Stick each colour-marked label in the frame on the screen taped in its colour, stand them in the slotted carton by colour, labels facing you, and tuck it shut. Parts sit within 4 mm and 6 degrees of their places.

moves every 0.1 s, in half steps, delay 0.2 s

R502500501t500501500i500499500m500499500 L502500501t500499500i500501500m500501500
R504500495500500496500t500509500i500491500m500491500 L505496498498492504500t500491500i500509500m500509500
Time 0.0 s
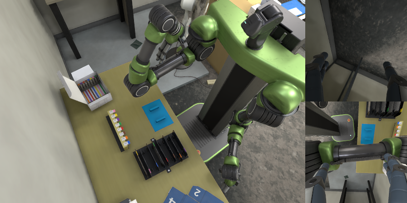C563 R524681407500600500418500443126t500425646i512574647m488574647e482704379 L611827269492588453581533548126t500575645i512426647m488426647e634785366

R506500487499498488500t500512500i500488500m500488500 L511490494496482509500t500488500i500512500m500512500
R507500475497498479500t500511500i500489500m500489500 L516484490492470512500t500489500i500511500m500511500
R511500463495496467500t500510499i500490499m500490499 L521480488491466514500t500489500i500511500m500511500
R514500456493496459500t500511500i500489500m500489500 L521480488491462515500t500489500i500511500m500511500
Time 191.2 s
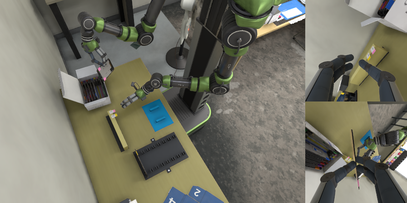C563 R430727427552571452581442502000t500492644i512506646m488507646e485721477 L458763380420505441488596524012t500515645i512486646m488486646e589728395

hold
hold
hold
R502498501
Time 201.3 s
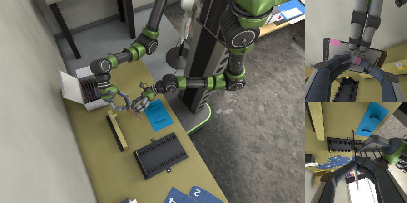C563 R468730361567567468556482581000t500492644i512506646m488506646e493718456 L476737360433508427446563556026t500522645i512478646m488479647e609724399

R504474500 Li500500501
R502476496 L501498503501502498500
R492482485499498502500 L507498510i500501500
R481490474 L511496514i500502500
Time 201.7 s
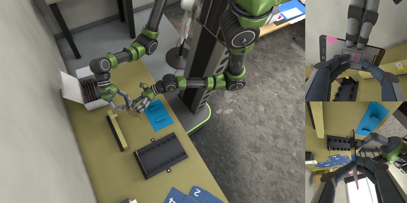C563 R468727360567567468555484582000t500492644i512506646m488506646e492717455 L476737360432508427446563556027t500522645i512477647m488479647e609724399

R481496476 L511498514500500500500
hold
Li500501499
Rt500517491i500483491
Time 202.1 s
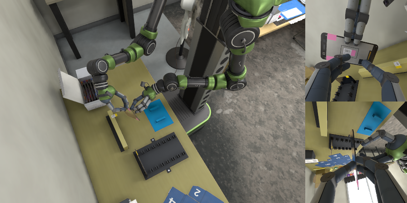C563 R466726357567567469554484583000t500492644i512506646m488506646e490715452 L477737362432509427447563557026t500522645i512479647m488479647e611724399

hold
hold
R482500496 L511496490513492501500t500495500i500504500m500506500
R464500492499502502500 L521494479526482501500
R452494504498504508500 L528492469537474502500t500495500i500504500
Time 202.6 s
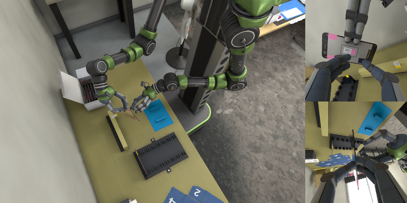C563 R465726356567567469554484583000t500492644i512506646m488506646e489714451 L478737362433509427446562557024t500521645i512480646m488480647e611723399

R448488522499506517500 L529492465540472503500t500499500i500501500m500501500
R454484542499510526500 L530494463542470504500t500494498i500504499m500505498
R458480558501514531500 L531494462542470504500t500499500i500502500m500501500
R460480567503516532500 L529494461542470504500t500496499i500503499m500504499
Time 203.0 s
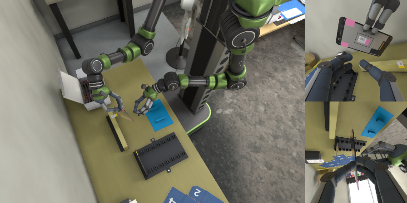C563 R457725357563571467557488581000t500492644i512506646m488506646e487713450 L482737357442523422438550560016t500517645i512483646m488484647e611724400

R461480570505516533500 L527496460541470501500t500493497i500505498m500506498
R460484572505516531500 L524498458541472501500t500501501i500500501m500499501
R458488571508518530500 L523500455543472502500m500498501
R457490573512520527500 L521500455542470504500
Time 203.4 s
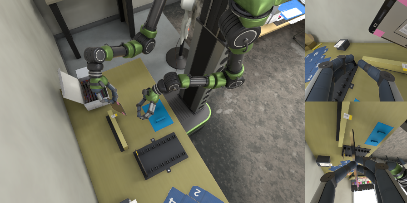C563 R450723368546581463565498576000t500492644i512506646m488506646e489716456 L487737350455541421427535559005t500511643i512488645m488489645e608724402

R457494573514520526500 L521502455543470502500m500498500
R457498575517520525500 L519502454543470502500
R457504573520522523500 L518502451543470502500
R456508570521522521500 L516504450540470503500
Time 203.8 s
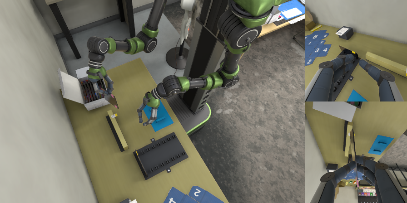C563 R442722379528589464573504568000t500492644i512506646m488506646e492719461 L490738343466559427418520553012t500515646i512485647m488486646e602726404

R456512570523522517500 L515506449540470503500
R457518568526522514500 L515508449541472501500
R458522567527522513500 L513508449543472502500
R461526561528520511500 L512510446543470502500
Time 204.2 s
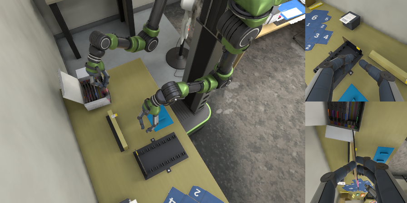C563 R435723391514595473580505560000t500492644i512506646m488506646e493721464 L493739334477575438409507542013t500515646i512485647m488486646e592727403

R461532559532520508500 L512510446543470502500
R463534556532520506500 L510512445543470502500
R463536551531518504500 L508514444540470503500
R466538548533516500500 L506516443540470503500
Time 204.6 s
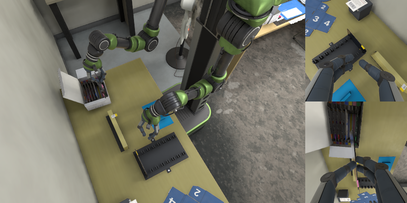C563 R427729402506599490587500549000t500492644i512506646m488506646e493721465 L495742325485589457403496525013t500515646i512485647m488486646e580728396

R468540545534516498500 L505516441540472503500
R470542541535514496500 L505518441543472502500
R473544538533514495500 L504518440543472502500
R477538531529510496500 L501520441543470502500
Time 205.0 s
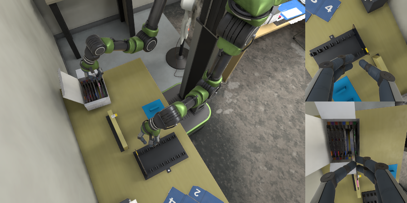C563 R421736410507599508591491540000t500492644i512506646m488506646e491720463 L495745316489597477401490507013t500515646i512485647m488486646e572727386

R482530525524508496500 L501522441543470502500
R490518517 L500524438540470503500
L498524437540470503500
L496524437540470503500
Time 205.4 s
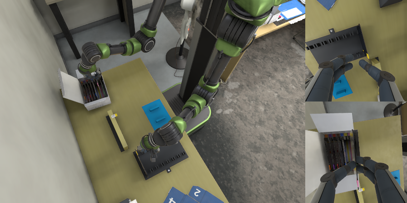C563 R418741414510597521593483534000t500492644i512506646m488506646e488718461 L495749306490599500401490488013t500515646i512485647m488486646e566725375

R501498503502500501500 L496526437542472504500
L495528436542472504500
L493530435540472503500
L492532437541470501500
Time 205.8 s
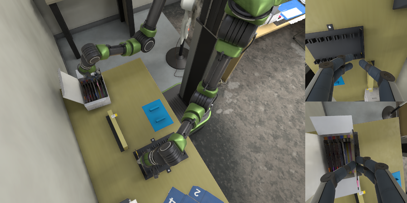C563 R418742415510597523593483533000t500492644i512506646m488506646e488718461 L494753296486597521405493470013t500515646i512485647m488486646e562720363

L492530441537472502500
L494520460526480501500
L497508479
hold
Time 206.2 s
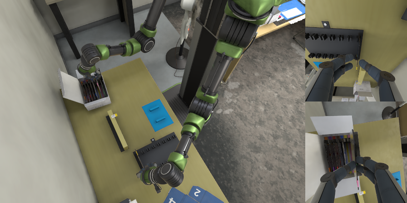C563 R417742415510597523593483533000t500492644i512506646m488506646e488718461 L493758288481591538410500457013t500515646i512485647m488486646e559714353

hold
hold
R501500503
hold
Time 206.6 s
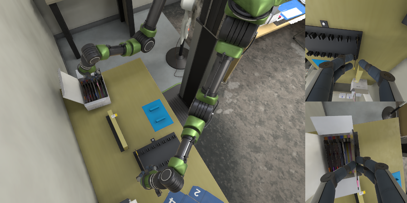C563 R418742415510597523593483533000t500492644i512506646m488506646e488718461 L493759286480589540411501454013t500515646i512485647m488486646e558712349

hold
R499500502
hold
hold
R501500503
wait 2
R501514503 L501506503
R499532502 L500516504
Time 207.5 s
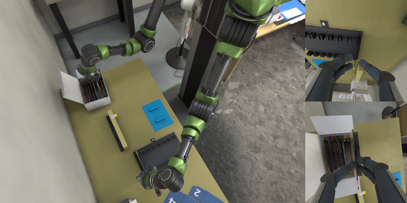C563 R417742415510597523593483533000t500492644i512506646m488506646e488718461 L493759286480589540411501454013t500515646i512485647m488486646e558712349

R499558502498500499500 L500528504501500503500
R499574502 L500536504
R501574498 L501538503
R503564497 L500538504
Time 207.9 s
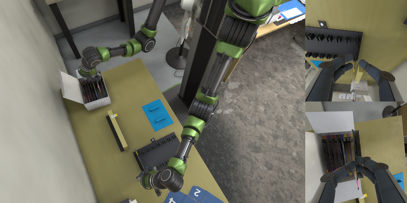C563 R417750414510597522593482533000t500492644i512506646m488506646e490719462 L492763286479589541411500454013t500515646i512485647m488486646e558712349

R504552495496500498500 L499534502
R503546499490500498500 L501528503t500495500i500505500m500504500
R498546510481500493500 L499518502i500506500
R493546519473500492500 Lt500494500m500504500
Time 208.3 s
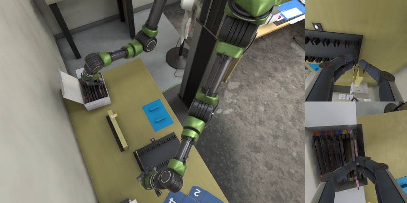C563 R418759414511597521592482534000t500492644i512506646m488506646e492720464 L492769286479589541411500454011t500515646i512486647m488486646e558712349

R495534520476500491500 Lt500494500i500506500m500505500
Lt500494500i500506500m500505500
R499506506 Lt500498499i500501499m500505500
Lt500498499i500503499m500501500
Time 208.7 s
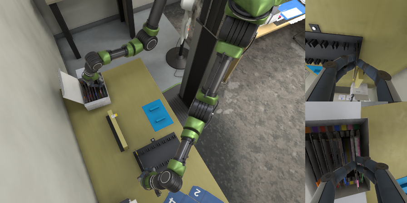C563 R417766416516598509592482536000t500492644i512506646m488506646e493722468 L492770286479589541411500454000t500508646i512492648m488491647e558712349

Lt500490495i500509496m500506497
Lt500482490i500515493m500512494
Lt500477487i500519491m500516492
hold
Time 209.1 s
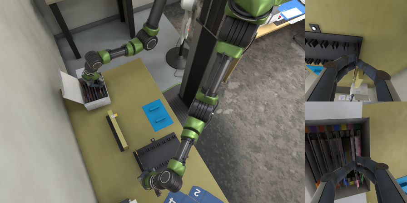C563 R417766416516598508592482536000t500492644i512506646m488506646e493722468 L492770286479589541411500454000t500507645i512492647m488492646e558712349

R501496503 Lt500479488
Lm500516492
Rt500516492i500482490
R501498503
hold
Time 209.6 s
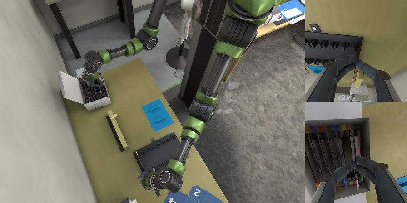C563 R417766416516598508592482536000t500492644i512506646m488506646e493722468 L492770286479589541411500454000t500506645i512493647m488493646e558712349

hold
R501498503t500509496i500491496m500492496 L501482503
R501496503t500501500i500499500m500499500 L501464503500498500500
R501494503t500499500i500502500m500501500 L502440501
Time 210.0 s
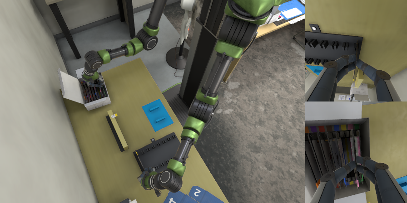C563 R417766416516598508592482536000t500492644i512506646m488506646e493722468 L492770286479589541411500454000t500506645i512493647m488493646e558712349

R501486503t500497500i500503500m500503500 L501420503
R506456501497502501500 L500398504497500501500
R512424499493506501500t500501499i500499499m500499499 L498386510
R522412495486512502500t500494500i500507500m500507500 L493390519492502503500
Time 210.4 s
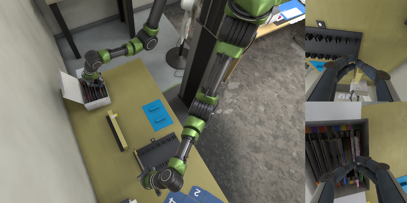C563 R417763416516598508592482536003t500489645i512509646m488509646e493722468 L492758286479589540412500453000t500506645i512493647m488492646e558712350

R533418491480518504500i500508500 L490406531488502508500
R545436488473522505500t500494501m500508501 L484432543482502511500
R552450482469526505500t500497501 L479454554478502514500
R556460480464530505500 L475466563475504517500
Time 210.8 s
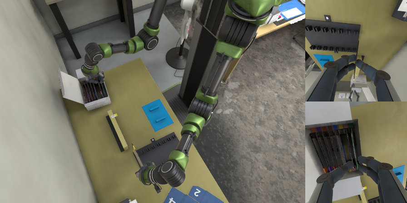C563 R421750414514599497595488529014t500484645i512515646m488515646e495723470 L491743289476591535411494454000t500506645i512493647m488492646e559714353

R553464476463532505500 L474472565472504518500
R552468473463532505500t500499500 L473476567472504518500t500480489i500518491
R554470470464532505500 L471478566472504518500
R553470467464532505500 L471478566472504518500
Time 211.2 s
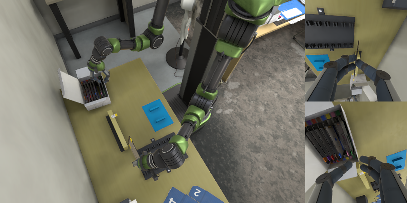C563 R429745410509597478599495516017t500483645i512517646m488517647e502725474 L487739298469592523412481457000t500506645i512493647m488492646e561719361

R551470466464532507500 L473478567472504518500
R549472465464532507500 L473478567472504518500
R548474463462532506500 L473478567471504520500
R547476460462530506500 L473478567469504519500
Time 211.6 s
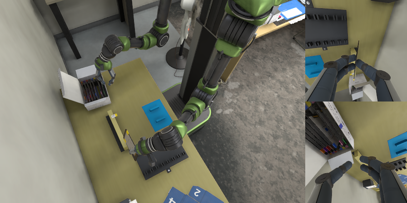C563 R438740403498590456600500496018t500482645i512517646m488517647e512728481 L481735309460591507414465464000t500506645i512493647m488492646e566725376

R546476458462530506500 L473478567471504520500
R544476457464530505500 L473478567472504518500
R543478456464530505500 L474478565472502518500
R539480454464530505500 L472478564472502518500
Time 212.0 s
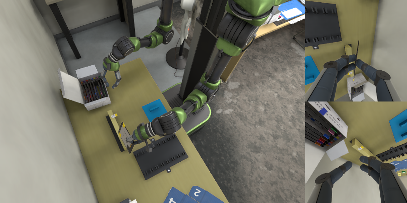C563 R445736396486579440598501479018t500482645i512517646m488517647e519728487 L476732319451587493417451473000t500506645i512493647m488492646e572727386

R537480453466530506500 L471480566471504520500
R537482453466528506500 L473480567469504519500
R536484451466528506500 L474480565469504519500
R535484448466528506500 L474478565472504518500m500517491
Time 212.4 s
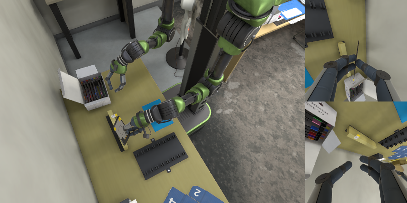C563 R450732388472566430593499462018t500482645i512517646m488517647e521728490 L471728329442579480422439484000t500506645i512493647m488492646e578728394

R533484447466528506500 L474480565472504518500
R532484444466528506500 L472480564472504518500
R531486442466528506500 L475480563472504518500
R526488448469526505500 L478482558475504517500
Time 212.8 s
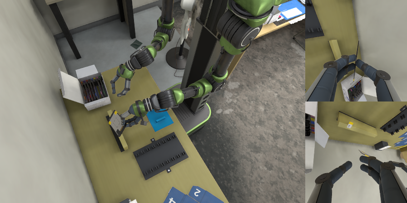C563 R455730379458551424586494449018t500482645i512517646m488517647e521728489 L466725339435569469428430496000t500506645i512493647m488493646e585728399

R522490457472524498500 L482484549478504514500
R514492474460530468500 L487490533484502510500
R508496488445540433500
R503498497433548407500
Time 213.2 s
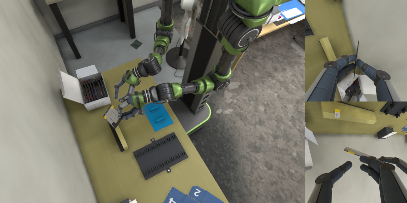C563 R459728371448538424577482438018t500482645i512517646m488517647e519728484 L463722347429559462434425507000t500506645i512493647m488493646e590728400

R502498501428552394500
R502498501425552390500
R501498503424552388500 Lt500481490
R501498503424554388500
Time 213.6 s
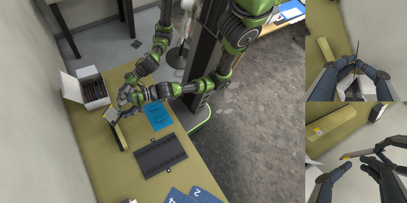C563 R459728371447537424533426442018t500482645i512517646m488517647e518728479 L462722348428558461435425508000t500506645i512493647m488493646e590728400

R503498503422554387500
R503498503422554387500
R503498503426550393500
R503498503448536423500
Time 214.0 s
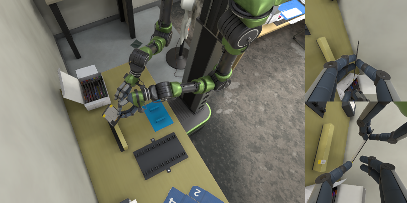C563 R459728371446537424465408480018t500482645i512517646m488517647e516728480 L462722348428558461435424508000t500506645i512493647m488493646e590728401

R503498503470520455500
hold
hold
R502500501
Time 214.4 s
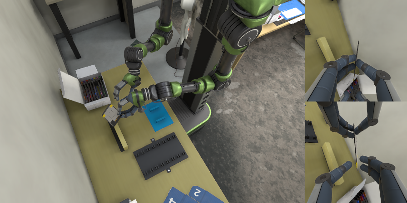C563 R459728371447538424435424508018t500482645i512517646m488517647e517728483 L462722348428558461435424508000t500506645i512493647m488493646e590728401

hold
R497502497
R492506488
R483510475499498502500
R474516461
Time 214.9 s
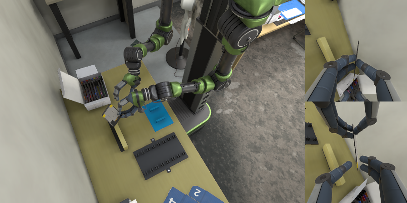C563 R459728371447538424435425508018t500482645i512517646m488517647e517728482 L462722348428558461435424508000t500506645i512493647m488493646e590728400

R470518455 L502498501
R473520459
R479514468t500504500i500496500m500495500
R487508481
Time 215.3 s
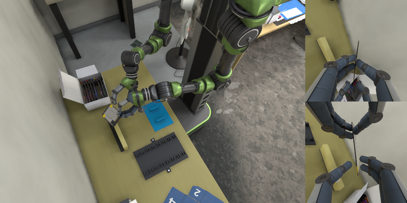C563 R454731364447537423435424508018t500482645i512517646m488517647e513727477 L462722348428558461435425508000t500506645i512493647m488493646e590728400

R493504490t500504500i500496500m500495500
Rt500504500i500496500m500495500
Rt500504500i500496500m500495500
Rt500504500i500496500m500495500
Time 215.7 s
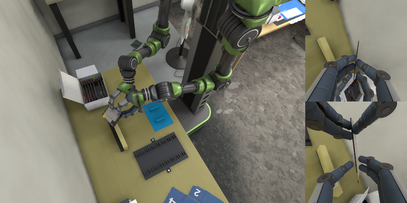C563 R452732361448537423435424508010t500485645i512513646m488513647e512727475 L462722348428558461435424508000t500506645i512493647m488493646e590728401

Rt500504500i500496500m500495500
Rt500504500i500496500m500495500 Lm500518490
Rt500499500i500496500m500499499
Rt500503499i500498499m500496498
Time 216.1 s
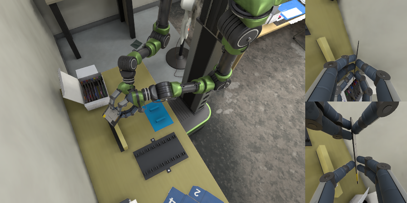C563 R452733361447537423435424508001t500490646i512508646m488507648e512727475 L462722348428558461435425508000t500506645i512493647m488492646e590728401

Rt500509495i500494497m500492496 Lt500486493i500514493m500514493
Rt500516492i500491495m500488494 Lt500495498i500505498m500505498
Rt500517492i500489495m500486494 Lt500501500i500499500m500499500
Rt500515492 Lt500502500i500498500m500498500
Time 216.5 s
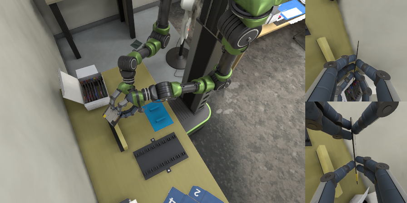C563 R452733361447537423435424508000t500491645i512507646m488506647e512727475 L462722348428558461435425508000t500507645i512493647m488492646e590728401

Rt500515493 Lt500503500i500497500m500496500
Ri500489495 Lt500503499i500496499m500495500
Rt500514493 Lt500506499i500494499
Lt500505500i500496500
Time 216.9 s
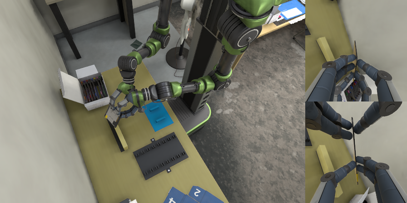C563 R452733361447537423435424508000t500492644i512507646m488506647e512727475 L462722348428558461435424508004t500511645i512490647m488489646e590728401

hold
hold
L503498503m500499500
L508492506
R501498503 L515488509
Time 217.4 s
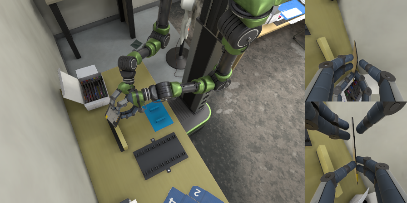C563 R452733361448537423435424508000t500492644i512507646m488506647e512727475 L462722348428558461435424508012t500515645i512485647m488486646e590728401

R497498512 L525482514496502498500
R492498523500498500500 L530482516492504494500
R479498545 L531484514485506491500
R470498565501496503500 L525490512475508486500
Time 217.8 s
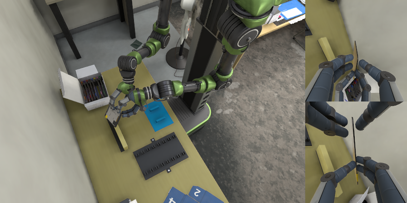C563 R451733362448537423435424508000t500492644i512507646m488506647e512727475 L465720349429558461434425510013t500515645i512485647m488486646e593727402

R461498579501496503500 L520502509468512483500
R459496583500494504500 L515508505461514480500
R463498580501490507500 L512514503458514481500
R465496576500488509500 L509516504457514478500
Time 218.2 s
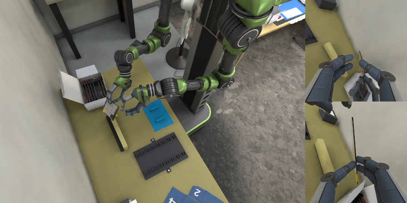C563 R446732373449537422436424506000t500492644i512507646m488506647e514728481 L469720351431557455429434525013t500515645i512485647m488486646e596727403

R467498571502486510500 L508520506457516478500
R469496567501484512500 L507520508455516477500
R471496562503480512500 L507522508455516477500
R475496559502478514500 L507522510455516477500
